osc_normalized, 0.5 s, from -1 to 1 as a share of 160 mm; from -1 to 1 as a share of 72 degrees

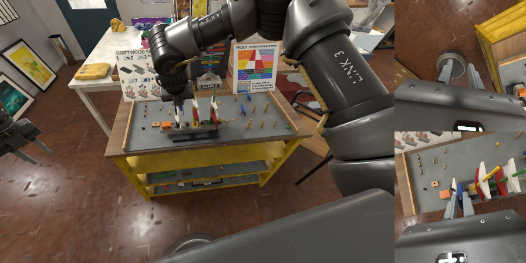R 620 -77 1053, 49 -10 -87, -13 -99 5, 13. L 526 423 1001, -11 -9 -99, 67 -74 -1, 35. Base. Camera 125 -20 1455, 62 -16 -76, -26 -97 0

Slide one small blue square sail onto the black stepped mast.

[0.066, 0.031, -0.007, 0.000, 0.000, 0.000, 1.00, 0.000, 0.000, 0.000, 0.000, 0.000, 0.000, 0.37, 0.000, 0.000, 0.000]
